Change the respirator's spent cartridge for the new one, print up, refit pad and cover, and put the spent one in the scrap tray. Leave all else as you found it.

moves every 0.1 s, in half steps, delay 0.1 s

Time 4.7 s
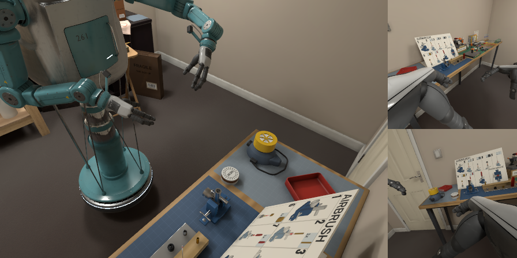C541 R460638431568557546556500417096t515488623i521606624m504606625e343624443 L504617459442579481469500595096t515512623i521394624m504394625e495575557

B549552442
B549552443
B548551444
B546549445
B545547447
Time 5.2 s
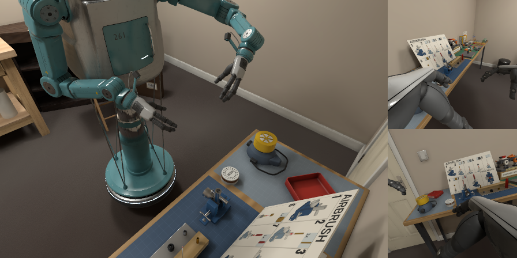C541 R483638424576557530536500407096t515488623i521606624m504606625e372624461 L532617441439579494491500600096t515512623i521394624m504394625e546575538

B543546449
B541544451
B539542454
B536539457
B533536460
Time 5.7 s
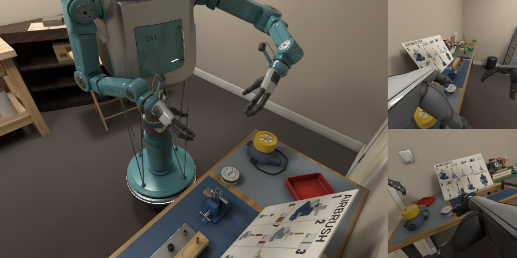C541 R502638413581557514517500401096t515488623i521606624m504606625e399624471 L553617421439579506510500599096t515512623i521394624m504394625e585575513

B531534463
B528531467
B524527471
B521523475
B517519479
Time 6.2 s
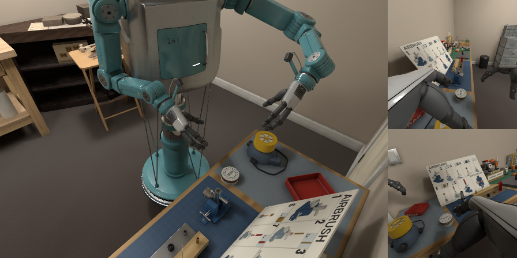C541 R513638403582558503504500400096t515488623i521606624m504606625e420624475 L565617404440579515524500597096t515512623i521394624m504394625e609575491

B514516483
B510512487
B507508491
hold
hold
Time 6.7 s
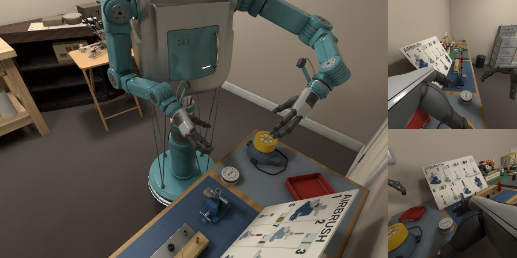C541 R518638398582558498497500400096t515488623i521606624m504606625e429624476 L569617396441579518530500595096t515512623i521394624m504394625e619575480

hold
hold
hold
hold
hold
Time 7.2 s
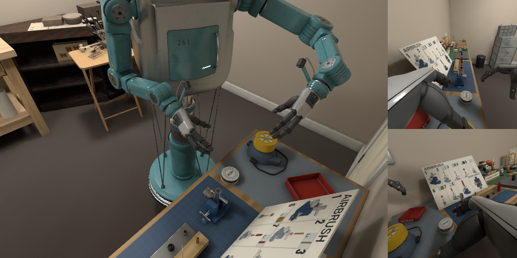C541 R518638398582557498497500400096t515488623i521606624m504606625e429624476 L569617396441579518530500595096t515512623i521394624m504394625e619575480

R506500501 L499502502497514496500
R513502502501500498500e500502491 L499506502492532494500
R517504502500498496500e497502487 L496510503487548489500
R521504502e500502487 L497512505484558487500
R529506505500500496500e505504485 L496512507484564487500
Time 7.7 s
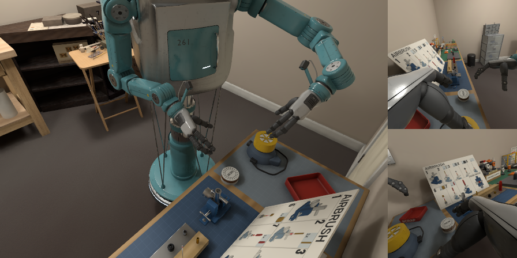C541 R520638399583556498498500400096t515488623i521606624m504606625e429624474 L569619397452584527554504584096t515512623i521394624m504394625e615576472

R533508505501500494500e506504483 L496514507481566488500
R538508505499498493500e509504482 L496514507480566490500
R541508507499496493500e513504482 L496512509479566489500
R543510508500498491500e521504488 L497512510478568491500
R543510508502498492500e528504498 L499514511479568494500
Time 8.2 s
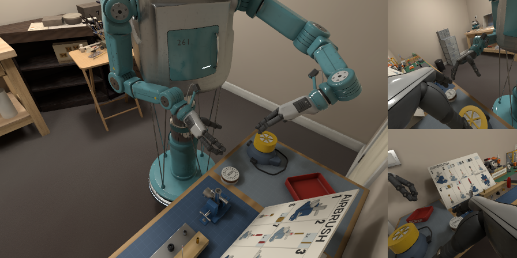C541 R529640400586552499499500400096t515488623i521606624m504606625e431625470 L569623399477592532590508542096t515512623i521394624m504394625e607575461

R541508507501498494500e531504500 L499514511478566496500
R541508507499498493500 L498514513476566495500
R538508508499498493500 L498514513477566497500
R535506506501498494500 L499514511478566500500
R528506503501498494500 L501514512477564502500
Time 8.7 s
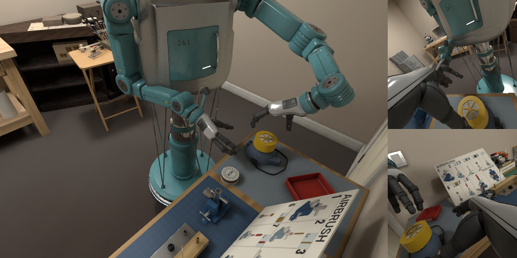C541 R541642402589546501501500400096t515488623i521606624m504606625e439626470 L570627402497598519598507480096t515512623i521394624m504394625e600574453

R521506504 L501514512477560502500
R516504504499500497500 L500510509481548502500e501494498
R513502502e507500495 L501508507487536503500
R506502501501500498500 L501504503495520502500
L499502502
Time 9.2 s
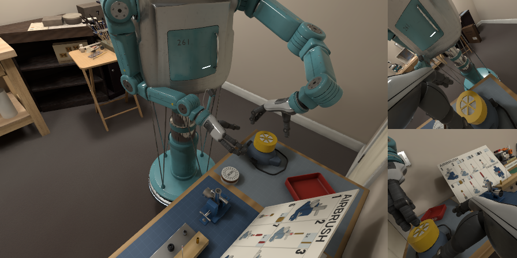C541 R547643403591542502502500400096t515488623i521606624m504606625e444626469 L570630403500600501576500435096t515512623i521394624m504394625e599574452

L500500500500500500500
hold
L500500500
Re487502480
Re474504458
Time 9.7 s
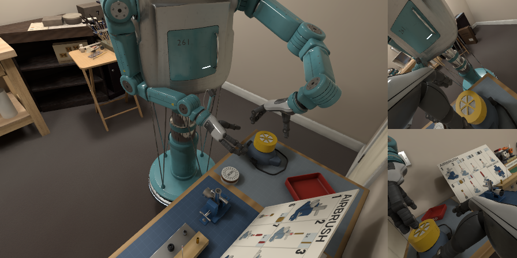C541 R547643403591542502502500400096t515488623i521606624m504606625e443626469 L570630403500600500574500433096t515512623i521394624m504394625e599574452

Re469502446
Re470500443
Re472496439
Re475492434
Re477488430
